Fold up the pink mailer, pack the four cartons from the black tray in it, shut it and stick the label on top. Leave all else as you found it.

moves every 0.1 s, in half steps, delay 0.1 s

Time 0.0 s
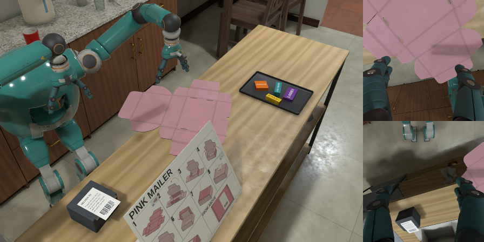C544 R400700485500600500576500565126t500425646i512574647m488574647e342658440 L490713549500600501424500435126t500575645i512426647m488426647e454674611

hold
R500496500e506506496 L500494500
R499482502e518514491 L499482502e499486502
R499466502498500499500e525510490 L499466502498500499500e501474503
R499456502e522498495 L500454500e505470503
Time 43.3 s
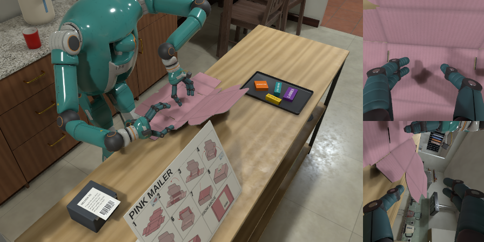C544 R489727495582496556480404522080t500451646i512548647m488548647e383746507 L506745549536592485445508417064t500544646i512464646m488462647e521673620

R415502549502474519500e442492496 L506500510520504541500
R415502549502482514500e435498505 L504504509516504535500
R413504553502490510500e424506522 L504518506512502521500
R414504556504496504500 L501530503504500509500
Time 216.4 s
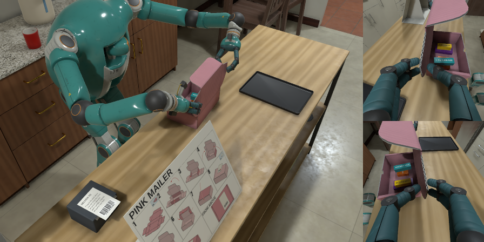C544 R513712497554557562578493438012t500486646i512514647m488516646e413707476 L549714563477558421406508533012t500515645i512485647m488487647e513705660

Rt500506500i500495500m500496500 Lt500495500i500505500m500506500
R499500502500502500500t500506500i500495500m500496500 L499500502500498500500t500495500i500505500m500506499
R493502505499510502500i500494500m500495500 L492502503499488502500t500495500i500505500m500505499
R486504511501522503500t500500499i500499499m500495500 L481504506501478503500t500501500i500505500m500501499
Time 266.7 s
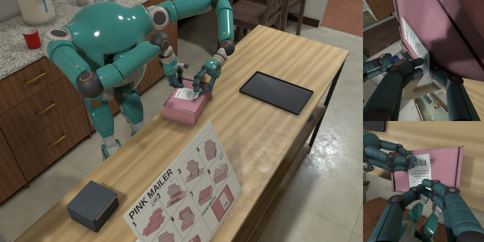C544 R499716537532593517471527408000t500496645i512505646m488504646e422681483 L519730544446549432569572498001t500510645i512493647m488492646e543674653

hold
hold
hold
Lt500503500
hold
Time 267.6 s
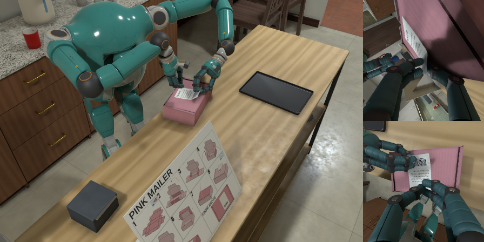C544 R499716537532593517471527408000t500496645i512505646m488504646e422681483 L519730544446550432569572498001t500510645i512493647m488492646e543674653

hold
hold
Lt500503501
hold
hold
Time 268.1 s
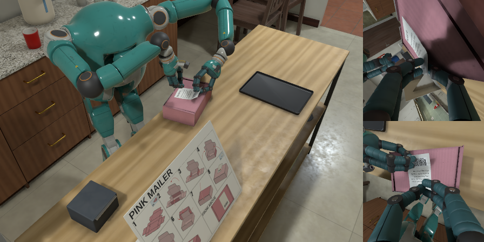C544 R499716537532593517471527408000t500496645i512505646m488504646e422681483 L519730544446550432569572498001t500510645i512493647m488492646e543674653

hold
hold
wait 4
Lt500502502
hold
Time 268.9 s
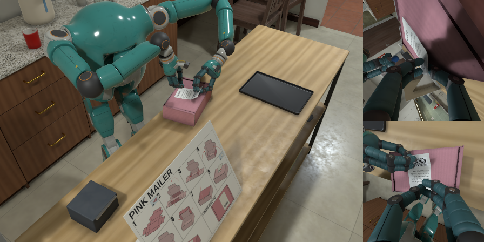C544 R499716537532593517471527408000t500496645i512505646m488504646e422681483 L519730544446550432569572498001t500510645i512493647m488492646e543674653

Lt500502501
hold
hold
hold
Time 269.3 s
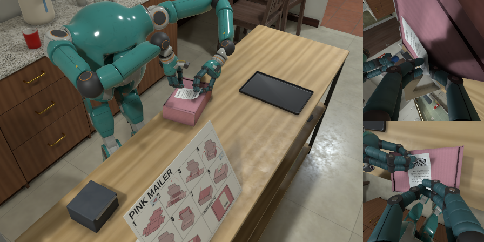C544 R499716537532593517471527408000t500496645i512505646m488504646e422681483 L519730544446550432569572498001t500510646i512493647m488492646e543674653

Lt500502500
hold
hold
hold
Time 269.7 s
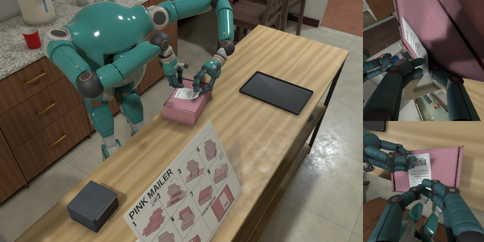C544 R499716537532593517471527408000t500496645i512505646m488504646e422681483 L519730544446550432569572498001t500510645i512493647m488492646e543674653

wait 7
Lt500502500
hold
hold
hold
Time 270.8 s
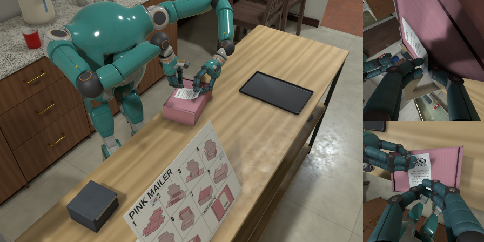C544 R499716537532593517471527408000t500496645i512505646m488504646e422681483 L519730544446550432569572498001t500510645i512493647m488492646e543674653

R513518511500500509500
R524536519502500519500
R530542521504500520500 Lt500502501
R526540520503502517500
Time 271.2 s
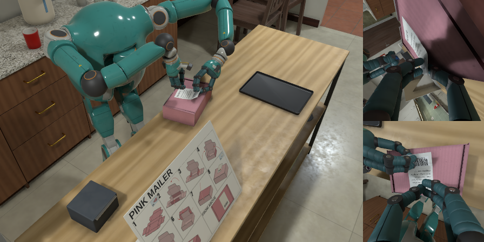C544 R501719539527595518470526408000t500496645i512505646m488504646e427682487 L519730544446550432569572499001t500510645i512493647m488492646e543674653

R514534512501502512500
R508528502
R505526498
R505524498
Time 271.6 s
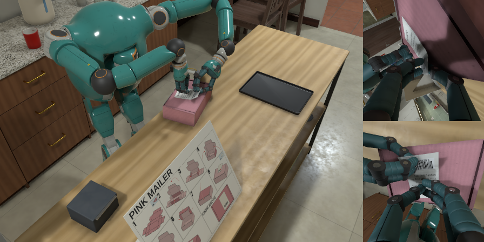C544 R505727542517597519467524409000t500496645i512505646m488504646e432684492 L519730544446550432569572498001t500510645i512493647m488492646e543674653

R503518499
R502510501
Rm500498500
R499502502i500498500m500498500
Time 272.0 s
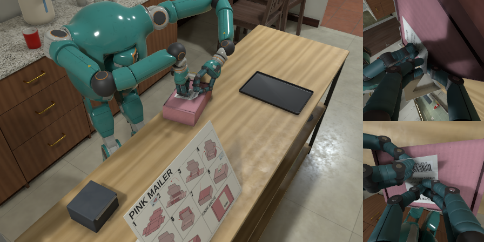C544 R506731542517597519467524409000t500495645i512505646m488504646e432686492 L519730544446550432569572498001t500510645i512493647m488492646e543674653

R491492504
R483480507
R475484510t500502499i500499499m500498499
R469500513502500501500
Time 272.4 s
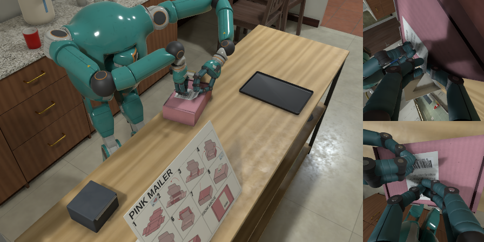C544 R504730542517597519467524409000t500495645i512505647m488504647e431685491 L519730544446550432569572498001t500510645i512493647m488491646e543674653

R479514512
R493520505
R499516502
R502508501 Lt500501500
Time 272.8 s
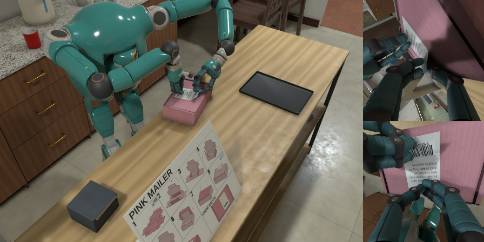C544 R499730545517597520467524409000t500495645i512505646m488504646e429687490 L519730544446550432569572498001t500510645i512493647m488491646e543674653

R502506501t500503499i500498500
hold
hold
hold
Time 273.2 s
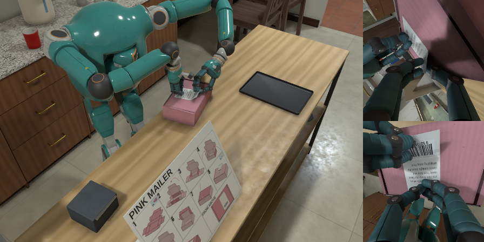C544 R499731545517597520467524409000t500495645i512504646m488503646e429687490 L519730544446550432569572498001t500510645i512493647m488491646e543674653

Rt500502499
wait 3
Rt500503499
hold
hold
L498502499t500504501i500498500m500498500
L497500501501498503500t500514501i500487500m500487500
Rt500502499 L496498500t500523500i500481500m500479500
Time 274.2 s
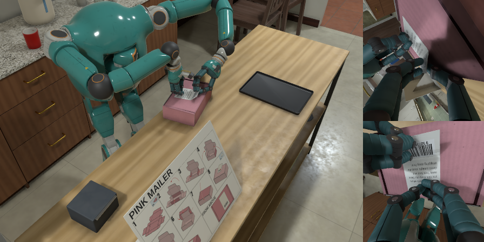C544 R499731545517597520467524409000t500495645i512504646m488503646e429687490 L519730544447550432569572499003t500511645i512491647m488490646e543674653

L497498501t500527499i500481500
Rm500500501 L499500502t500526499
L502502501t500524500
L502504501t500522501
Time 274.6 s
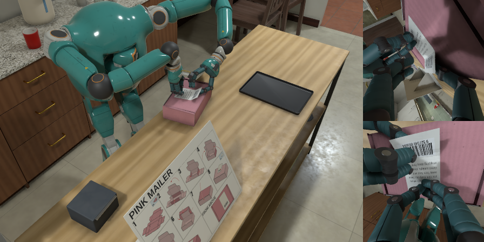C544 R499731545517597520467525409000t500495645i512504646m488503646e429687490 L517728543446549431569573499037t500526642i512472647m488471646e543673653

Rt500502499 L504504502t500521502
Ri500500499 L504504502t500520503
L504504502
L501502503t500518503
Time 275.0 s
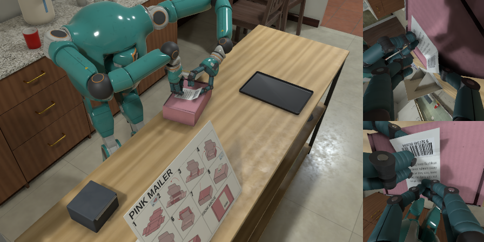C544 R499731545517597520467525409000t500495645i512504646m488503646e429687490 L517727543446549431569573499044t500531642i512471647m488470646e543672653

Ri500498500m500499500 L502502501t500517503
Rt500503499 L502502501t500515503
Rm500499500 L502502501t500513503
Rt500502499i500499500m500501500 L502504501t500510502
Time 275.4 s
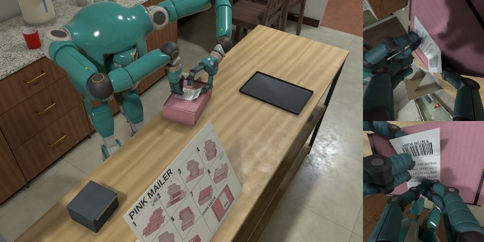C544 R499731545517597520467524409000t500495645i512504646m488503646e429687490 L516726544446549431569573499048t500535645i512471647m488470646e543671653

L503504499t500509502
L509502496t500507502
Ri500499499m500499500 L517500493t500506501
L525496490t500504501
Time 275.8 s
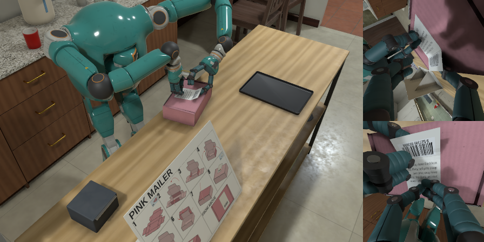C544 R499731545517597520467524409000t500495645i512504646m488503645e429687490 L517725543447549431569573499049t500537647i512471647m488470646e543671653

L531492487t500503500
Rt500503499 L536488487t500500499
L533488487t500494499
L520492492t500492499
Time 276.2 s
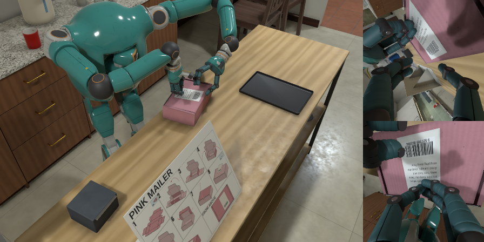C544 R499731545517597520467524409000t500495645i512504646m488503645e429687490 L523724541446549432568573499052t500539647i512471647m488470646e544673652

Lt500493499
hold
hold
Rt500502499
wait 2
R509488496 L516478526t500509500i500491500m500491500
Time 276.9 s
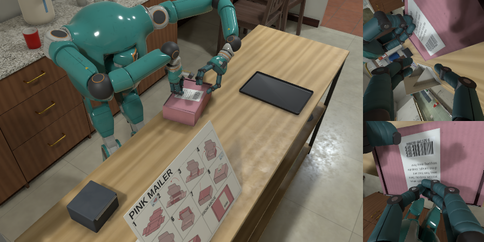C544 R499731545517597520467524409000t500495645i512504646m488503645e429687490 L525722540446549431568573499043t500531645i512471647m488470646e544674651

R521474490 L531454554t500513500i500487500m500487500
R541476485m500499500 L535444564i500488500
R559492480 L534444562
R565500477 L533444559
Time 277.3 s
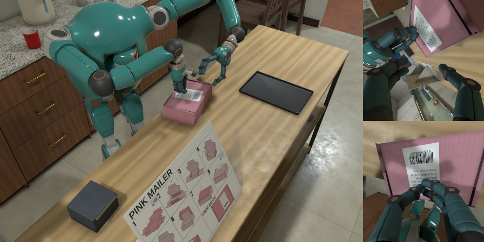C544 R504727543517597520467524409000t500495645i512504646m488504646e432684492 L531714549447549431568573499065t500542645i512460647m488460646e539661656

R562504479 L533448559
R540510487 L529456550e469458513
R519520494 L520466537
R508520497 L511482519
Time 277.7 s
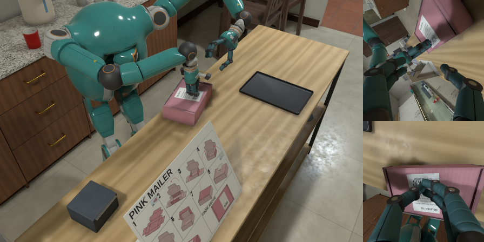C544 R516728539516597520467524409000t500495645i512504646m488504646e438683499 L538702562447549431568573499069t500544645i512457647m488458646e530646659

R505516498
hold
Rt500503499
hold
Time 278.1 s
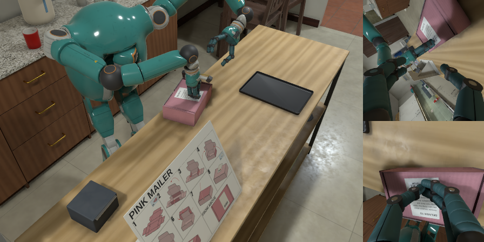C544 R518731538517597520467525409000t500495645i512503645m488502645e439684499 L539700564446549431568573499069t500544645i512457647m488458646e528645660

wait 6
Rt500502498
L502502501
hold
R502500501t500501499i500500501m500502500
R502476501t500492501i500509502m500511502
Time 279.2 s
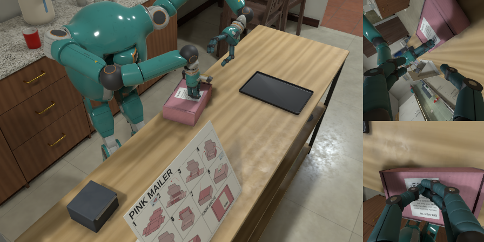C544 R518731538516597520467524409000t500494645i512503645m488502645e439684499 L539700564446549431568573499069t500544645i512457647m488458646e529645660

R498454499499500497500t500478502i500522502m500519502 L501500498
R487448494498500495500t500473501i500527500m500529501
R472456488496500491500t500479500i500520500m500521500
R461464480495500484500i500512499m500514499
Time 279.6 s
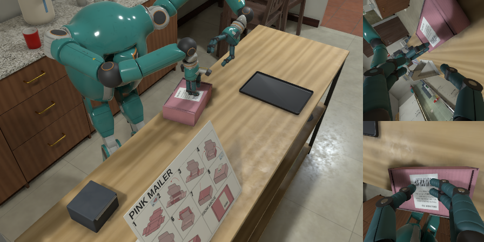C544 R516722538519596519468524409035t500472646i512525647m488524647e438680498 L539700564446549431568573499069t500544645i512457647m488458646e529645660

R452470476494500481500
R447474476494498481500t500499500m500502500
R448472479495498479500
R449472477495500479500t500501500
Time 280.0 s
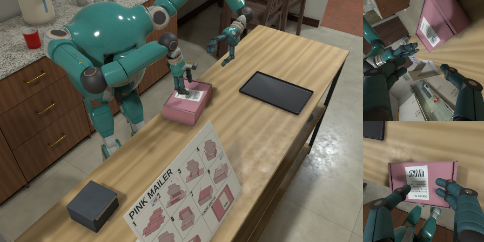C544 R506714532533593514472524407050t500465646i512533646m488533647e426678486 L539700564446549431568573499069t500544645i512457647m488458646e529645660

R447474476494500481500
R447474476494498481500
R449474477494498481500
R449472477494500481500
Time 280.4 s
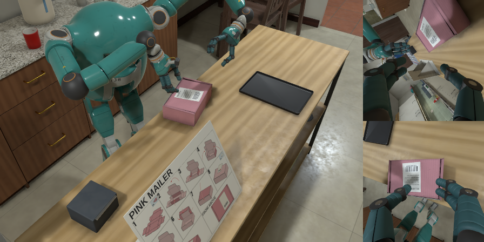C544 R494708527548587510476524406050t500466646i512533646m488533647e411678477 L539700564446549431568573499069t500544645i512457647m488458646e529645660

R449472477494500481500
R450472475495500479500
R455478478496500482500
R475488488
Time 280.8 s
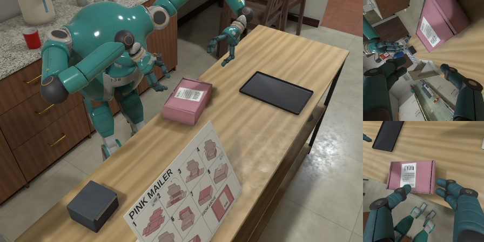C544 R483702521561579506479523405050t500466646i512533646m488533647e395678471 L539700564446549431568573499069t500544645i512457647m488458646e529645660

hold
hold
hold
hold
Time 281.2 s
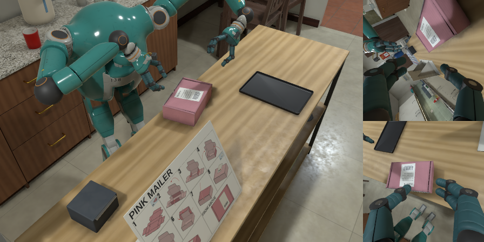C544 R481701520563578505480523405050t500466646i512533646m488533647e391678470 L539700564446549431568573499069t500544645i512457647m488458646e529645660

hold
hold
hold
hold
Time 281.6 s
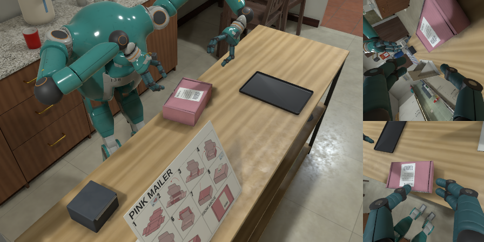C544 R481701520562578505480523405050t500466646i512533646m488533647e391678470 L539700564446549431568573499069t500544645i512457647m488458646e529645660

hold
hold
hold
hold
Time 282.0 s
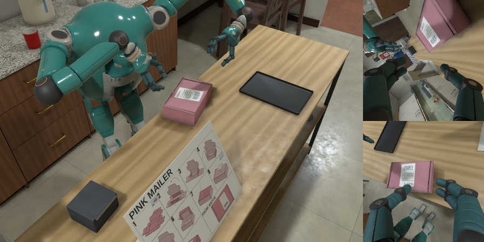C544 R481701520562578505480523405050t500466646i512533646m488533647e391678470 L539700564446549431568573499069t500544645i512457647m488458646e529645660

done
